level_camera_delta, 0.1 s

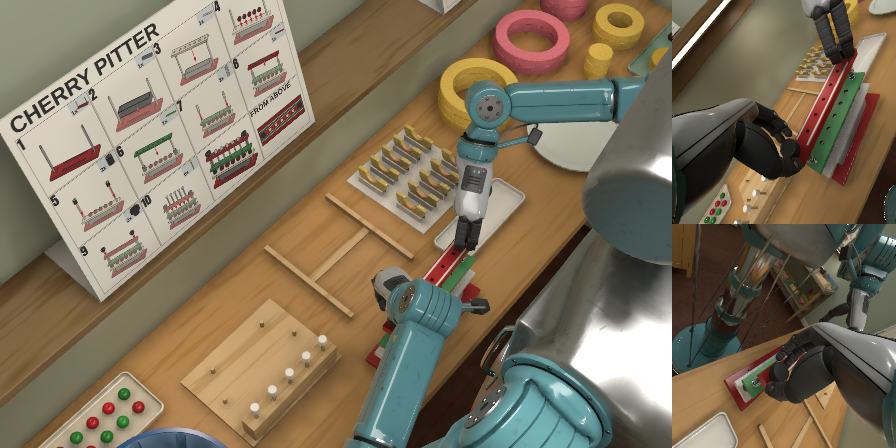R 219 1201 838, -1 100 1, -27 0 -96, 36, tips 16 21 124, 24 72 125, 6 72 126. L 93 1200 676, 1 100 0, 42 0 -91, 36, tips 15 -21 124, 24 -72 125, 7 -73 126. Base. Camera 1383, 0 82 58, 100 0 0

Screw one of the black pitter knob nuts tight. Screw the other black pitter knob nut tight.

R499500499499442499501t500499500i500500500m500501500 L500500500499443501499t500500500i500501500m500500500
